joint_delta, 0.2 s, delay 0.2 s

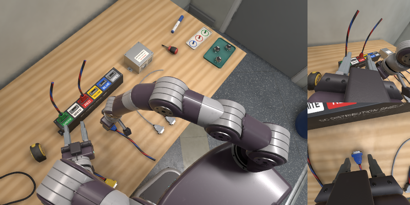R joints -31 70 1 79 -7 22 25, 502 63 51, 14 3 -99, 21 -98 0, 54. L joints 23 33 46 105 -46 -82 -2, 506 202 232, 90 -40 -18, -40 -92 2, 44. Torso joints 845. Camera 185 221 1065, 25 -33 -91, -64 -76 10

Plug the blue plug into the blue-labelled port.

R502544487444514526463500
